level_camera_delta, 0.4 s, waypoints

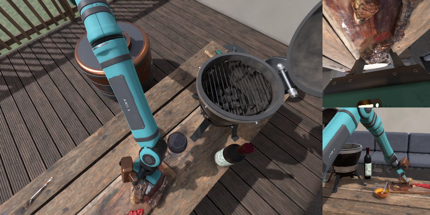R -130 701 -23, -32 80 -51, 85 0 -53, 63. Camera 794, -5 89 45, 100 6 0

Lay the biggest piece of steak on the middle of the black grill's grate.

R502435516499498500497
